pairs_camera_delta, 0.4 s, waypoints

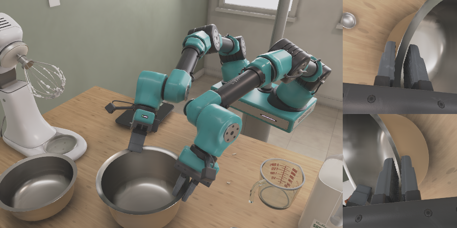R -103 96 792, -24 95 -18, -20 13 97, 9. L 24 191 680, -49 87 10, -87 -49 5, 15. Camera 641, 0 -84 -55

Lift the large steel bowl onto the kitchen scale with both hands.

R: position x=-1 y=-3 z=+0 rotation rx=+0.5 ry=-0.2 rz=+0.0 grip=-8 | L: position x=+0 y=-2 z=-1 rotation rx=+0.0 ry=+0.8 rz=-0.2 grip=-15
